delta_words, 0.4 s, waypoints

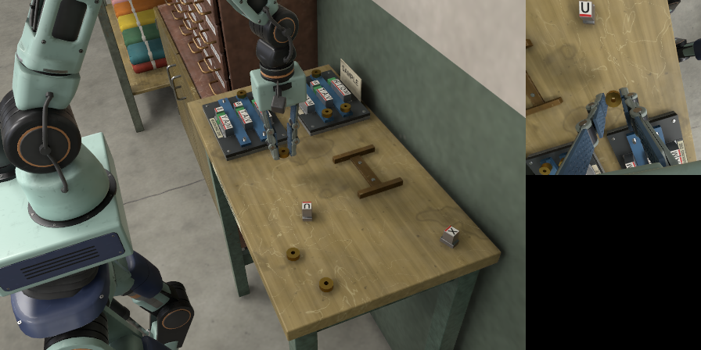R -20 684 822, -1 100 0, -97 -1 -26, 24. Base. Camera 1622, -6 68 73, 100 9 0

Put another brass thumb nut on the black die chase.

R left 12 away 31 tipaway 1 ccw 36 close 9 B500500500
